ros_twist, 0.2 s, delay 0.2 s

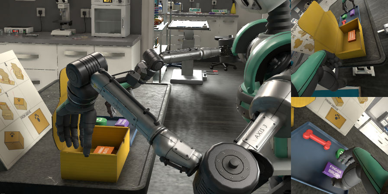R 496 -309 53, 0 1 -100, 100 -5 0, 51, tips 15 14 124, 21 79 126, 4 80 125, -13 80 122, -27 82 110. L 487 226 134, 0 1 -100, -48 88 1, 41, tips 15 -19 125, 21 -75 125, 4 -75 126, -12 -76 121, -28 -78 109. Base. Camera 238 1121 484, 12 -96 -25, -99 -13 2

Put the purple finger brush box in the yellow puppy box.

right_twist: {linear: {x: 0.000, y: 0.000, z: -0.025}, angular: {x: 0.00, y: 0.00, z: 0.00}}
right_gripper: {position: 0.050}
right_thumb: {thumb_x: 0.000, thumb_y: 0.000, thumb_z: 0.000}
right_index: {index_x: 0.000, index_y: 0.000, index_z: 0.000}
right_middle: {middle_x: 0.000, middle_y: 0.000, middle_z: 0.000}
right_ring: {ring_x: 0.000, ring_y: 0.000, ring_z: 0.000}
right_little: {little_x: 0.000, little_y: 0.000, little_z: 0.000}
left_twist: {linear: {x: 0.000, y: 0.000, z: 0.000}, angular: {x: 0.00, y: 0.00, z: 0.00}}
left_gripper: {position: 0.042}
left_thumb: {thumb_x: 0.000, thumb_y: 0.000, thumb_z: 0.000}
left_index: {index_x: 0.000, index_y: 0.000, index_z: 0.000}
left_middle: {middle_x: 0.000, middle_y: 0.000, middle_z: 0.000}
left_ring: {ring_x: 0.000, ring_y: 0.000, ring_z: 0.000}
left_little: {little_x: 0.000, little_y: 0.000, little_z: 0.000}
cmd_vel: {linear: {x: 0.000, y: 0.000}, angular: {z: 0.00}}
